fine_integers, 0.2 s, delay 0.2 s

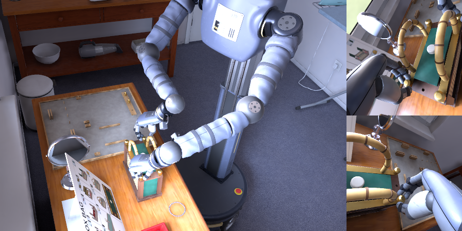R 505 -39 147, 0 0 -100, 51 -86 0, 12, tips 15 33 124, 24 60 126, 6 60 125, -10 43 56, -22 42 51. L 651 98 148, -1 0 -100, -36 93 0, 12, tips 15 -34 124, 24 -61 126, 7 -61 126, -10 -43 56, -22 -42 51. Base. Camera 1247 684 1202, -58 -46 -67, -68 73 9
50453,-3865,14673,30252,8342,20,1199,1476,3337,12410,2430,6029,12574,620,6043,12493,-1004,4317,5625,-2180,4165,5105,65060,9771,14818,5718,-30831,10,1225,1490,-3368,12386,2430,-6122,12556,679,-6064,12587,-1007,-4290,5612,-2179,-4154,5093,0,0,0

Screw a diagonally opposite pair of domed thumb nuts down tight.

50391,-3909,14750,26775,16437,34,2051,1477,2981,12412,2423,6518,12571,618,6491,12502,-1013,4323,5776,-2112,4079,5188,64900,9781,14767,12866,-28574,-117,1942,1490,-3071,12385,2436,-6539,12564,680,-6504,12579,-1000,-4248,5617,-2143,-4154,5088,-1,-2,4
